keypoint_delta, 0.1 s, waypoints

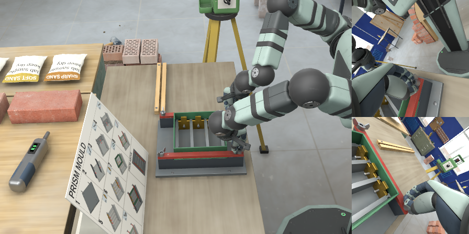R 140 986 1262, -1 100 0, -24 0 97, 0, tips 16 40 100, 20 47 105, 6 49 104, -8 35 47. L 144 987 1056, -1 100 1, -53 1 -85, 5, tips 12 -32 103, 19 -55 106, 5 -44 102, -8 -34 50. Base. Camera 1065, -3 63 78, 100 5 0

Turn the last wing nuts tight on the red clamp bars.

R506498498506499490504500512t497485504i500508501m500506501r500498507 L503497499498499496506500500t500501500i501500500m500499500r500500501 B500500501
